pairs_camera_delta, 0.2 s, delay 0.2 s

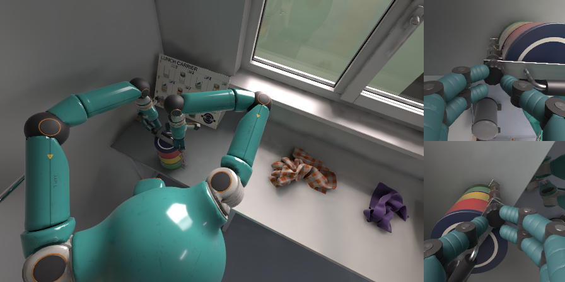R -132 7 897, -4 53 84, 7 84 -53, 11, tips 0 -15 145, 12 13 147, -12 13 147. L -259 -58 935, -3 54 84, 86 45 -26, 11, tips 0 15 146, 12 -14 147, -12 -14 146. Base. Camera 997, 4 -53 -85

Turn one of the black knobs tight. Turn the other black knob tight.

R: position x=-2 y=+2 z=+0 rotation rx=+1.8 ry=-28.0 rz=-44.4 grip=+1 thumb thumb_x=+0 thumb_y=+0 thumb_z=+0 index index_x=+0 index_y=+0 index_z=+1 middle middle_x=+0 middle_y=+0 middle_z=+0 | L: position x=+0 y=-1 z=+2 rotation rx=+1.3 ry=-27.8 rz=-44.0 grip=+1 thumb thumb_x=+0 thumb_y=+0 thumb_z=-1 index index_x=+0 index_y=+0 index_z=-1 middle middle_x=+0 middle_y=+0 middle_z=+0 | base forward=+0 left=+0 turn_left=+0.0
